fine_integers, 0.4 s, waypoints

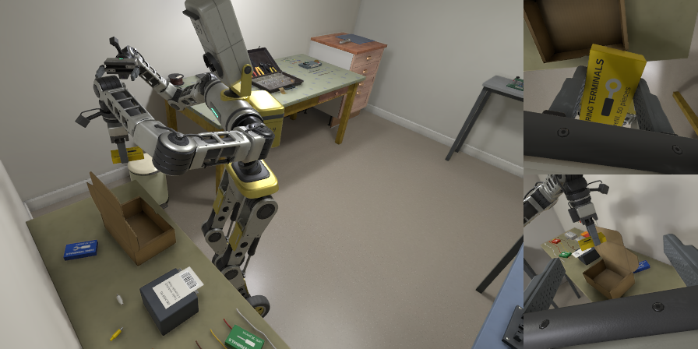R 405 -260 408, 32 94 -7, 95 -32 -3, 110. L 430 72 288, 0 0 -100, 0 -100 0, 51. Base. Camera 415 955 843, -38 -71 -60, -91 41 8
40476,-26044,40780,-15154,-10546,-13838,11000,42973,7184,28846,-31398,-71,-23,5072,0,0,0

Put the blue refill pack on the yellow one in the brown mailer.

40303,-26152,40869,-15158,-10540,-13861,11000,42851,7089,28904,-31405,-32,-67,4622,-137,-10,2564
